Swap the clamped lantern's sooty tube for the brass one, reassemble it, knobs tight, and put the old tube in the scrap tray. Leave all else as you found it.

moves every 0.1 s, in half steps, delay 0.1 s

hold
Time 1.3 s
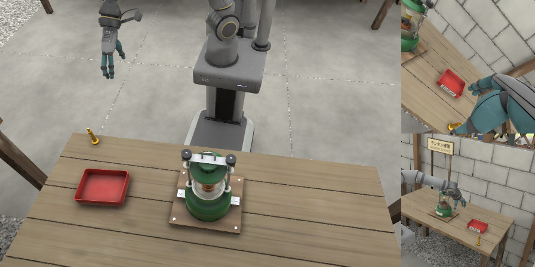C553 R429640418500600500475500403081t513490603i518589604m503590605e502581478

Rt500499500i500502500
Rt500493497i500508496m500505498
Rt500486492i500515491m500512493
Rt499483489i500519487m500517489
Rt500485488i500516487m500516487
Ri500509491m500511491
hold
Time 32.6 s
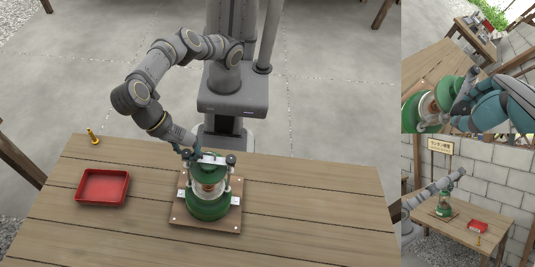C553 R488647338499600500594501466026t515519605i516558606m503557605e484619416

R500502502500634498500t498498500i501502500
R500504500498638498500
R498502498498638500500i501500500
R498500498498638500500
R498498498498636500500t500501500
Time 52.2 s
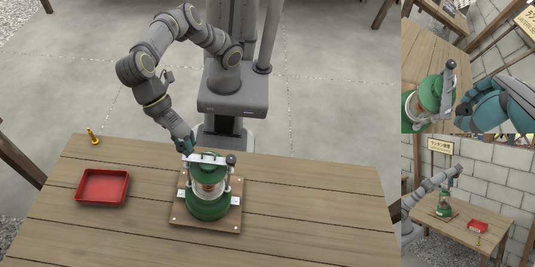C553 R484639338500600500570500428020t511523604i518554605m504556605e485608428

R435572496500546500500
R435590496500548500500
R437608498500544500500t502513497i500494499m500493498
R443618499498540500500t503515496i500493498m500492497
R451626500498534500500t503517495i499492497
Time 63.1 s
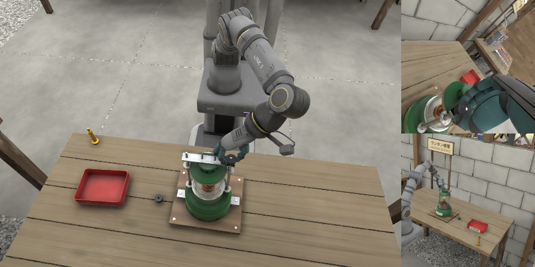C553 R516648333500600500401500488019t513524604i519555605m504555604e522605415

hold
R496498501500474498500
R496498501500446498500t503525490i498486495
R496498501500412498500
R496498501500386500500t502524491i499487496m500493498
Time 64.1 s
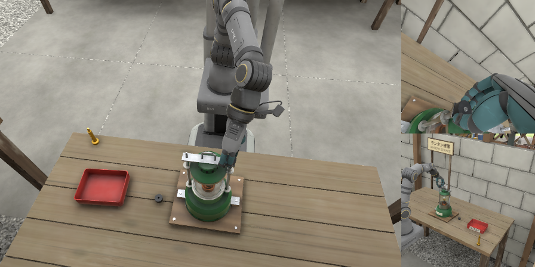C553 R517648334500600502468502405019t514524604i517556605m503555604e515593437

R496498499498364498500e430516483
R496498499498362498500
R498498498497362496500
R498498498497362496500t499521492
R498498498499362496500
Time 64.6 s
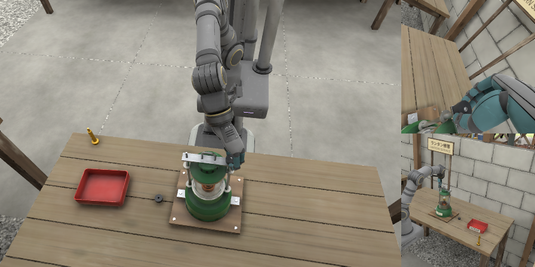C553 R516648334499600501561502421019t515524604i517556605m503555604e499600428

R498498498500368498500
R498498498500378498500
R498498500500402498500
R500500500500428498500t498517495i500489497m501495498
R500500500500456500500t499507498i500496499m500498499
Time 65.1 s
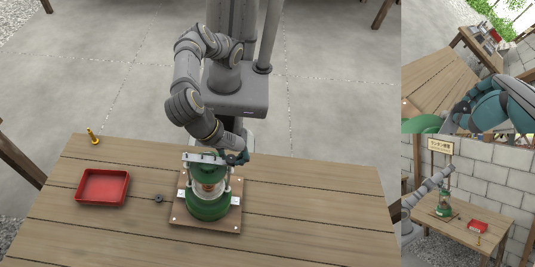C553 R516647334500600500600500490019t515524604i517556605m503555605e496617409

R500500500500480500500t500499500i500501500m500501500
R500498500500510500500t500499500
R500498500500540500500t500499500i499502500m500502500
R500498500500574500500t499498500i500502500m500503500
R500498502500604500500t500497500i500504500m500504500
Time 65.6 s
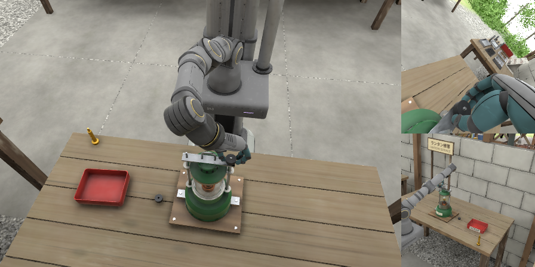C553 R516647333500600500600500495024t515521604i517559605m503557605e496617409

R500500502500626500500t500497500i500503500
R500502502500636500500i500501500
R498502500500638500500t500498500
R496502501498638500500t499499500
R498500498498636500500m500501500
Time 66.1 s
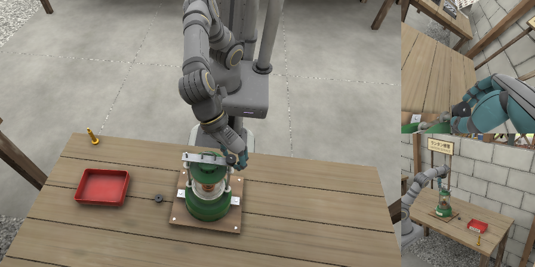C553 R516648334499600501557502418030t515518604i517561605m503561605e504597432

R498498498496634501500t498499500
R500496498496632501500i501501500
R500496498496632501500
R499496496498632500500
R497494494498636502500
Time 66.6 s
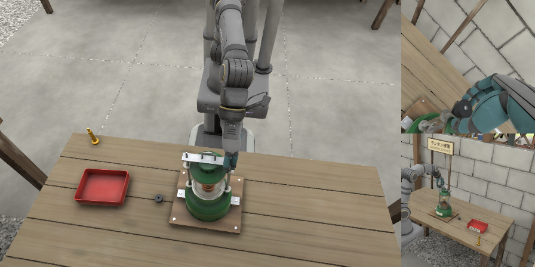C553 R516648334501600502464502407032t513517604i518562605m503561605e517593435

R497496494499638504500
R497498496499640504500e519554394
R498498498499636504500t500505500i500495500m501496500
R498500500501628504500
R498502502503608504500i500495500m500496500
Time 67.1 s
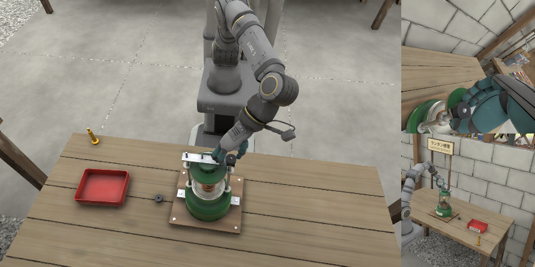C553 R516647333501600499404501470031t513518604i518561605m503561605e520601420

R498502502502582502500t500498500i500495500m499496500
R499502504502554502500i500495500m499496501
Rt499500500i500498500m500498501
Rt501510498i499496498m500499499
Rt501520495i499490496m501496497
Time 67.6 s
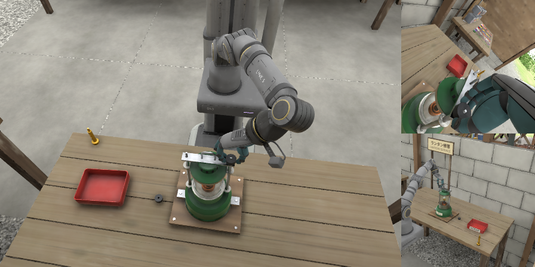C553 R516647333500600500404500527024t513518604i518555606m503555606e526616404

Rt502525492i499485495m501494497
Rt502522493i499485495
R498498500500496500500t502522493i499484495m500493498
R498498500500476500500m500492497
R498498500500448500500
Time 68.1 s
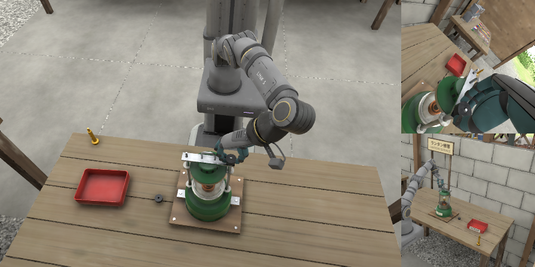C553 R516647333500600500404500527019t513522604i518554605m503555605e526615405

R498498502500414498500
R500498502500386498500
R501498504500370498500
R501500504500364500500
R501500504500362500500
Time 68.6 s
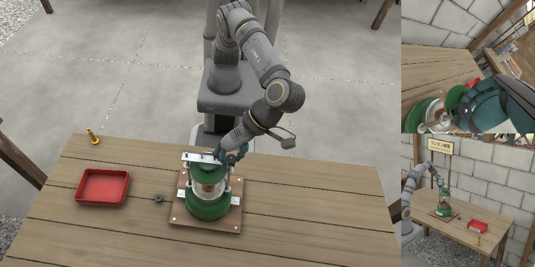C553 R516647333501600500406501467019t514522604i519552605m503554604e520600420

R501500504500362500500t500522492i498487495m501494498
R499500504498364500500
R496500503498366500500
R496500503498366500500t498520493i499484494m500492497e451504512
R494500501498364500500
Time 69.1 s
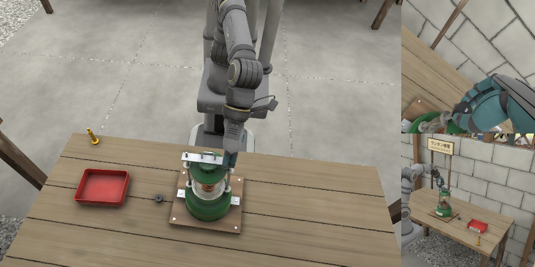C553 R517648333500600501486501401018t515524604i517555605m504556605e514593437

R494498501498362498500
R494498499497362496500
R494498499499360496500
R494498499499362496500
R494498499500368498500
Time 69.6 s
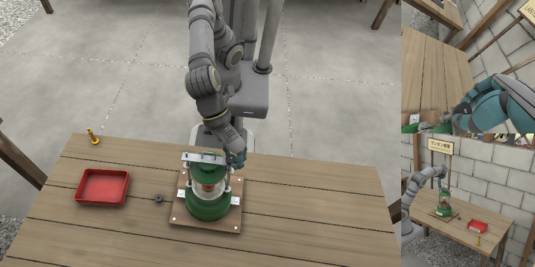C553 R517647334499600501576501435018t514523604i517554605m503555605e496604424

R493498497500378498500
R495500497500402498500t497521492m501494498
R496500499500428498500t497517494i500488496m501495498
R496500499500456500500t498507498i500495498m500498499
R498500498500480500500t499500500i499500500m499500500
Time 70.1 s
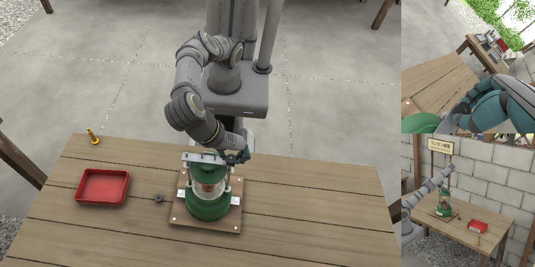C553 R516647334500600500600500504019t515523604i517554605m503555605e500623403

R498500498500510500500t499499500i499501500m499501500
R498500498500538500500t499498500i500501500m500502500
R498498498500572500500t499498500i500501500m500503500
R498500500500602500500t499496500i500504500m500505500
R498500502500624500500t498496500i500504500m500504500
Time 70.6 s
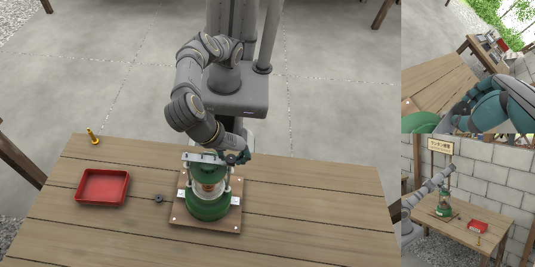C553 R516647333500600500599500483025t515520604i517558605m503558605e494613414

R498502502500636500500m501503500
R498502500500640500500
R498502498498640498500t499500500
R496500499498636500500
R498498498498634500500
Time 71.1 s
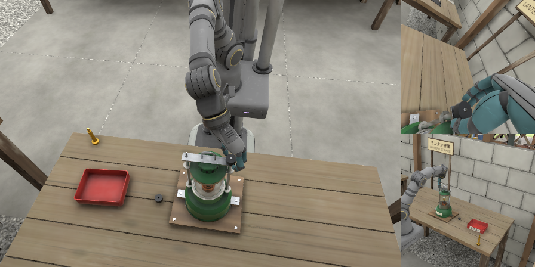C553 R517648334499600501541502409032t513517604i517562606m504561605e508595435

R498496498498632500500
R500494498496632501500
R497496496496632503500
R497494496496634503500
R497496494499638504500
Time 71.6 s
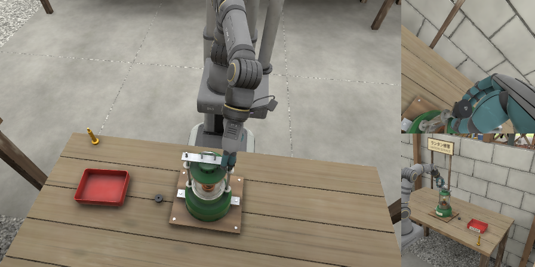C553 R516648334501600502457502410032t513517604i517562606m504561605e517593436

R497496496499640504500
R498498498501636504500t500505500i501494500m500495500e526570384
R498500500501628504500
R498502502503612504500i500494500
R498502502502586502500t500499500i500495500m500495500
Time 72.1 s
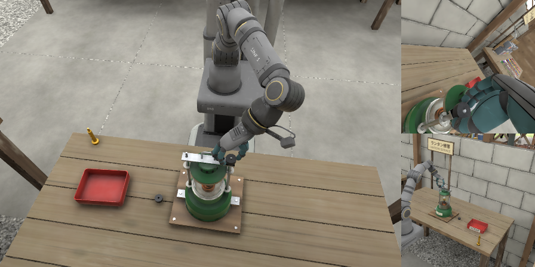C553 R516647333501600499400501495025t513520605i518557606m504557605e523608411

R498502502502558502500t500502499i500498499m499500500
Rt501511497i500493498m500498499
Rt502521494i499489496m500495498
R500500502t502518495
hold
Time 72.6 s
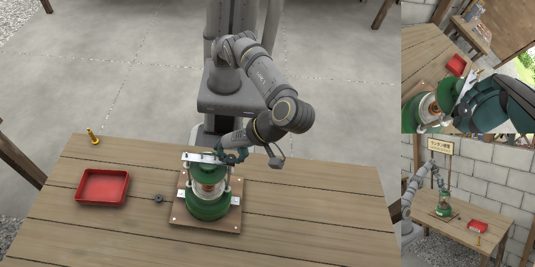C553 R516647333500600500404500528021t512522604i518555605m503555605e526617403

Rt502519494i499487495
R498498502500498500500t503522493i499485495m501494498
R498498502500478500500
R498498502500452500500
R498498502500416498500t502519494i499487496m500495498
R498498502500388498500t501521493i499486495m500494497
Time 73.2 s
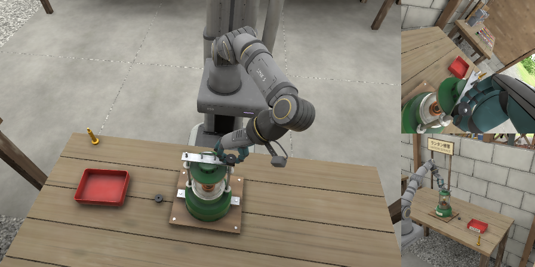C553 R516647333500600500401500512019t514522604i518554605m504555605e524609410

R500500502500372500500t500521492
R501500504500364500500
R499500504500362500500t498521492
R499498504500362500500
R497498505498364500500
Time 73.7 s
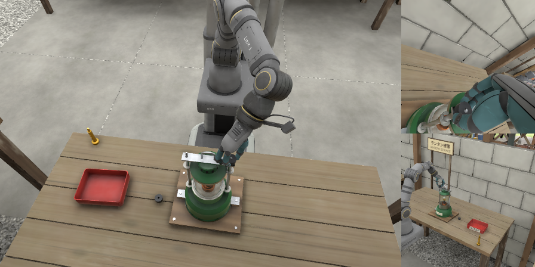C553 R517647333501600501432501427018t516524604i518554605m503555604e518594432

R496500503498366500500e468488542
R494500503498366500500t498519494i499485495m501492498
R494498501498366498500
R494498499498364498500
R494498499497362496500
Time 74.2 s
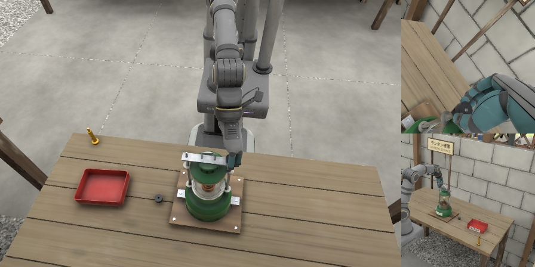C553 R517647334499600502523502403018t514524604i518554605m504556605e508595435

R494498499497360496500
R494498499499360496500
R494498499500366498500t498521492i499487495m500493497
R493498497500376498500
R493500497500400498500
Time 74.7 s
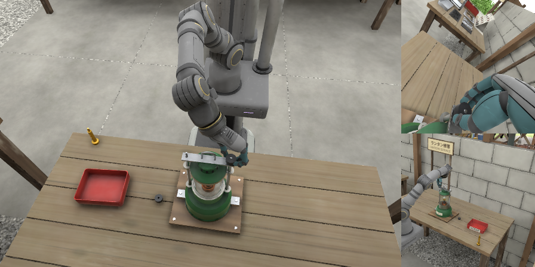C553 R517647334499600500594501466018t514523604i518553605m503555605e494612414

R495500497500426498500t497518494i499489496m501495498
R498500498500454500500t498507498i500495498m500498499
Rt499499500i500499500m500499500
R498500498500508500500t499498500i499500500m500501500
R498500498500536500500t499498500i499501500
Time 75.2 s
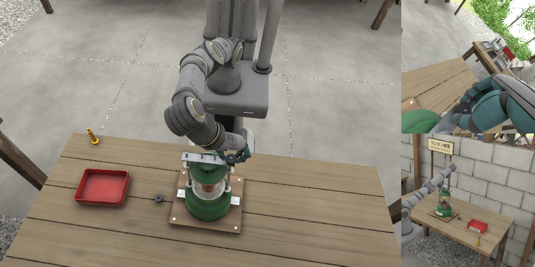C553 R516647334500600500600500509021t515522604i519555605m503556605e501624402

R498498498500568500500t499498500i500501500m500503500
R500500500500598500500t499496500i500504500m500505500
R500500500500622500500t499496500i500505499m500505500e488392627
R498502502500634500500t499497500m500503500
R498502500498638500500t499499500i500502500
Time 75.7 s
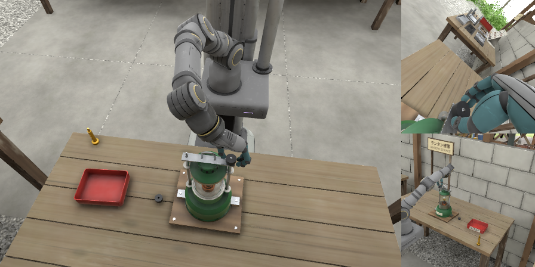C553 R517647333499600501587501451031t514518604i518560605m504561605e495604424

R496502501498640500500t499500500
R496500499498638500500
R498498498498636498500
R498496498496632501500
R500496498496632501500
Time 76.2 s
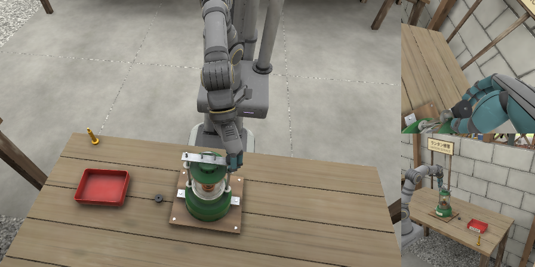C553 R516648334500600502514502401032t513517604i518561605m504562605e510594436

R499496496496632503500
R497494494496634503500
R495496495499638504500
R495496497499640504500
R498498498501638504500t500504500i500495500m500496500
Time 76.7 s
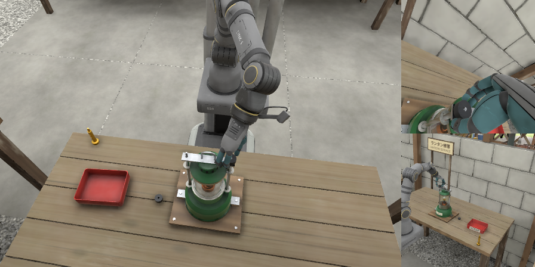C553 R516647333502600501420502440032t513517604i518561605m504562605e519597425

R498500500501630504500m500495500
R498502502501614504500t499504500i500495500
R498502502502588502500t499499500i500495500m500495500
R498502502502560502500t499500500i500499500m499500500
Rt501508498i499495498m500498499
